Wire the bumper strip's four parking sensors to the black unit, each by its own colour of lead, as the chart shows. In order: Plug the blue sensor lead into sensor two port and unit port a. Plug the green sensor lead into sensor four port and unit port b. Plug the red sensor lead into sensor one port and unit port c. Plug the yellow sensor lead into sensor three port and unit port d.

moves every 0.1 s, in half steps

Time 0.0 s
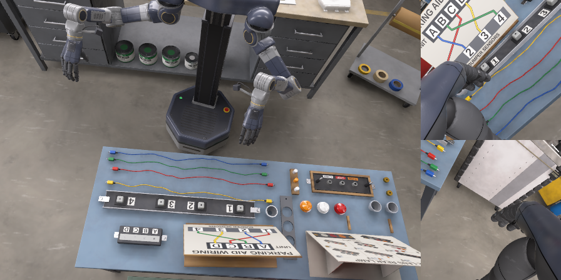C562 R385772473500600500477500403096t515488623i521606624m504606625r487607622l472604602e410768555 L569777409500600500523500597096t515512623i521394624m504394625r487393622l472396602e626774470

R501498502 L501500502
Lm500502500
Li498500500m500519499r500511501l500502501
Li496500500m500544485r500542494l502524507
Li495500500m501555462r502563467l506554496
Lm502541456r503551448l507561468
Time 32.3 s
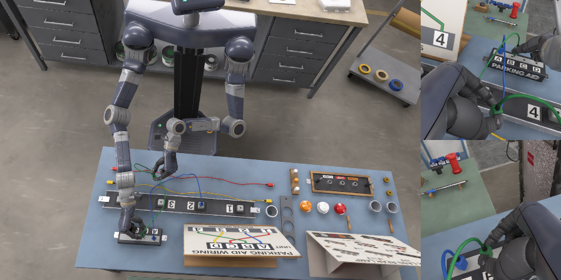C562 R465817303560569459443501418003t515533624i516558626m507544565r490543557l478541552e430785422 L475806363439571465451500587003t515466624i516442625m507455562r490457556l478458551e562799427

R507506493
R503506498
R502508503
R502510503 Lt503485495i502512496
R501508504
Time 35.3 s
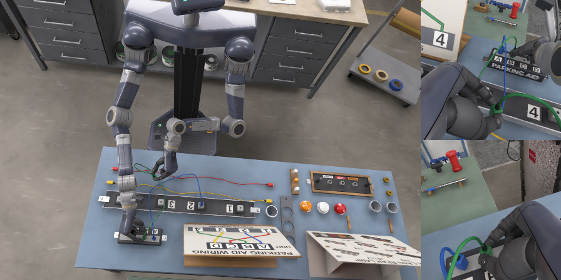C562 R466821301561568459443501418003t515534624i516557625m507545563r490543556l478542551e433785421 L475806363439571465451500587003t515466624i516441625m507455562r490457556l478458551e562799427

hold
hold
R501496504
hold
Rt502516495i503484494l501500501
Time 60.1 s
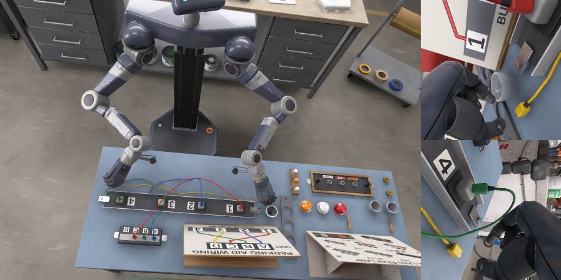C562 R426819361433574506490499400013t515527624i515567626m506544574r490540566l479539559e405783438 L605820346567574494507501600013t515473624i515433626m507457574r490460566l479461559e616773441

R498530511505496516500 L503518505502504484500
R498514508 L499508503502502492500
L499502503
R499500503
hold
R500502500 L498500501
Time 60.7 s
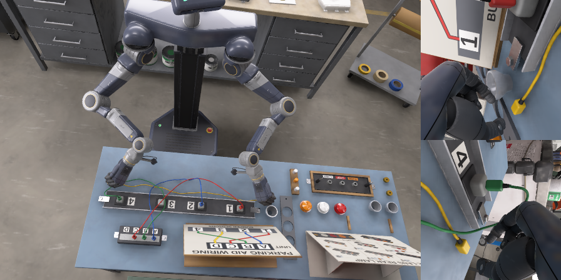C562 R425822362430571506491500400013t515527624i515567626m506544574r490540566l479539559e405784439 L605822347571571494508500600013t515473624i515433626m507457574r490460566l479461559e615774440

R500514500 L501512502e499500498
R498526501 L501526502e497506499
R498534501 L501532502e493512500
R498534501 L498532501500502500500e491514501
R499530503 L499528503e493512500
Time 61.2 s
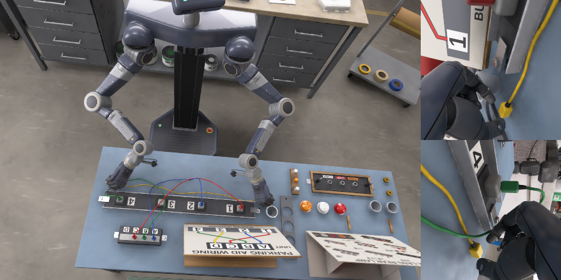C562 R425829362430571506491500400013t515527624i515567626m506544574r490540566l479539559e407786439 L605829346571571494509499600013t515473624i515433626m507457574r490460566l479461559e614776440

R501524502 L499522503e494510499
R499514503i500499500 L499512503
R499504503
hold
Lt499500500
Rt500504500i500495500 Lt500497501i501506500
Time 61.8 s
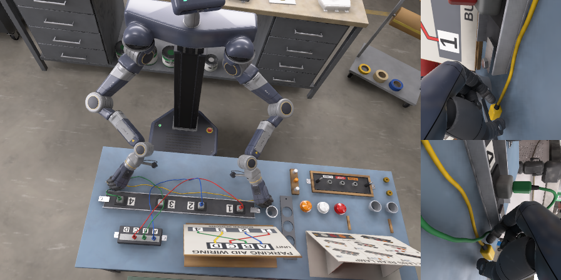C562 R425832362430571506491500400013t515527624i515566626m506544574r490540566l479539559e407787440 L605832347570571494509500600013t515473624i515433626m507457574r490460566l479461559e613777441

Rt500505500i500494500 Lt500496501
Rt500505500i500494500 Lt500495500i501507500
Rt500505500i501493500 Lt500494499i501507499
Rt500504500i501493500 Lt500494499i501507499
Rt500505500i501492499 Lt500497500i500504500
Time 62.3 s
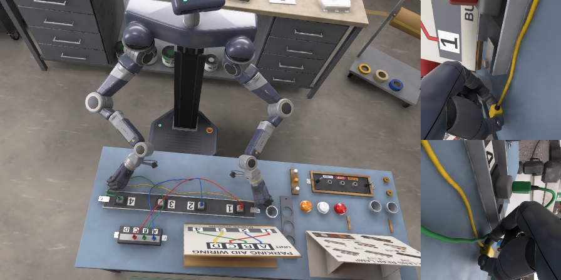C562 R425832362430571506491500400004t515533625i515560627m506544574r490540566l479539559e407787440 L605832346570571494509500600004t515468625i516440626m507457574r490460566l479461559e613777441

Rt500505499i501492498 Lt501495499i501507498r500500499
Rt501512496i502486495m500500497r500501498l500500498 Lt501490497i502512496m500500497r500500497l500500498
Rt502517494i504480493r500500497 Li502511496
Rt502517494m501500497l501500497 Lt500494498i501506498m500500497r500500497l501500497
R501500504i503481493m501500497r500500497 L499496503t500493497i501508497m500500497r500500497
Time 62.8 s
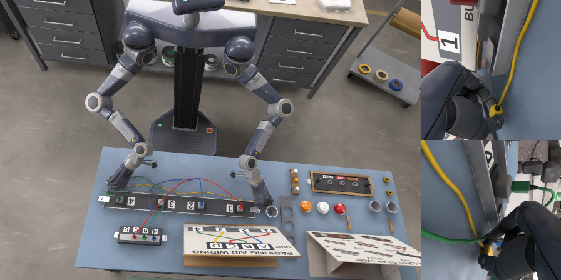C562 R425832362429571506491500400002t515534624i517558627m506544571r490540564l479539557e407787440 L605832347570571494509500600003t515467624i516442626m507457571r490460563l479461557e613777441

R503494522m500500497r500500497l501501498 L498476501498498504500t501494498i501506498m500500497r500500497l501499498
R501488542m500500497r500500497l501500498 L497450499497496509500m500500497r500500497l500500498
R501486564t501512497i502485495m500500497r500500497l500500498e481506534 L494422502496494519500m500500497l500500498e517472503
R502486580t501508498i502489497m500500497l500500498e477508541 L485404503495494525500r500499498l500499498e519464500
R501474578498502497500t501509498m500500497r500501498l500500498e476506544 L478396503493492529500e514466496
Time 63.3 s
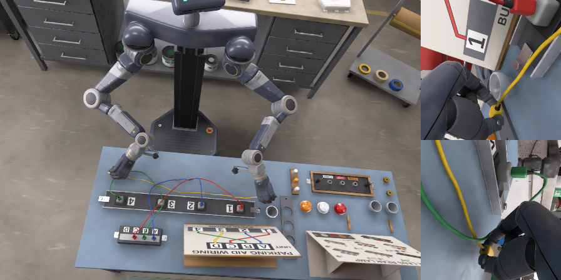C562 R426829374430571506492500400003t515533625i516558627m507544567r491540559l479540554e403789448 L603817346561579494505504600004t515468624i516442626m507456567r490460559l479460554e617772442

R498456563498504489500t501512497i502487496m500500497l500501498 L468398502492490532500e508472490
R498430530494506480500t501513496i502486495r499501498 L451414501493488533500t501492498i501507498m500499498r500499499l500499499e498482482
R499412498490510471500t501515495i502484494m500501498 L433434500494488535500e488494474
R500410481488510467500t501513496i502486495r499501498l500501499 L416460500494490535500t501493498i501506498e480504470
R501416476488510467500t501512497i502488496 L403480501493490533500r499499499e474512467
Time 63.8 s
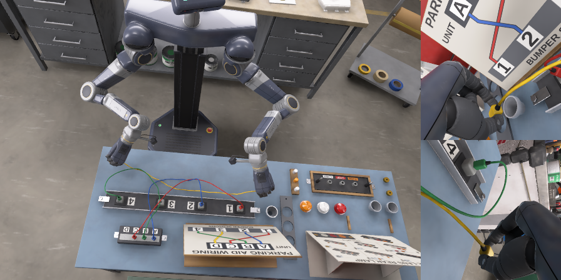C562 R427814381444583504486495401003t515533625i516558626m507545564r490541557l479541552e399788453 L590798347537593493494510599004t515467624i516442626m507455565r490459558l479459553e616769437

R501428468488510467500t501509498i502490497r500502499 L397492503493490533500t500494499e466522467
R504440462488508467500m500499501r500501500 L396496501492490532500m500500501e462524467
R506456451487508465500r500500501l500500501 L396500501492490532500e460526469
R508470440487510465500t501510497 L394500502493490533500e459526470
R509484430488510467500t501511497m500500501 L395500504493490533500e455526472
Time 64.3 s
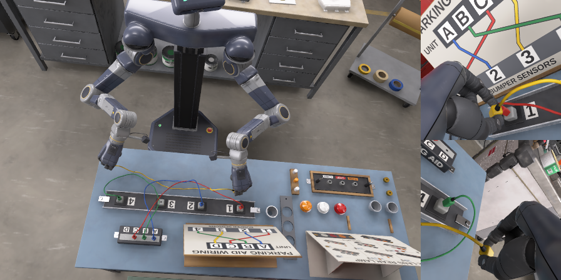C562 R429798368476597497474490404003t514532625i516558627m507544564r490542557l478542552e401786446 L557797347505599488480512597004t515468624i516442626m507455565r490458558l478458552e606775429

R511492426488510467500t502510497 L397498503492490532500e452526474
R512498423487510465500t502511497i502488496 L397498503492490532500e450526475
R514500422485508467500t502513496i502487495m500500499r500501499 L395500504493490533500e449526476
R514500422485508467500t502514496i502485495l501500499 L395500504493490533500e446526480
R514500422485510467500t502516495i502484494m500501498 L397502503492492532500e446524483
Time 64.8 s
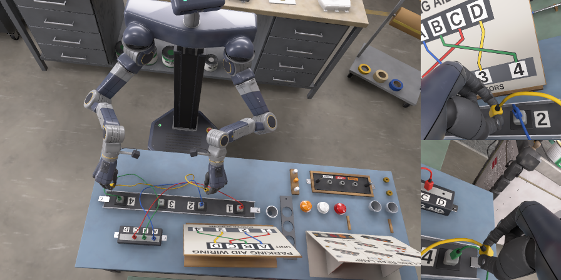C562 R434797345507599487463490408003t515533625i517558626m507544564r490543557l478542552e407785438 L527797347476595481467510594004t515468624i516442626m507455565r490458558l478458552e592782422

R512500423485510467500t502517495i502483494l500500499 L397504503490492533500t502493498e445524486
R512502423485510467500t502518494i502482493 L397508503491490534500e441528491
R513508425485510467500 L402526504491490534500e445534503
R513518429485510467500r500500499 L410546504491490534500e450542516
R512534437487510465500 L427562505493490533500t501492498i501508498m500500499e459548529
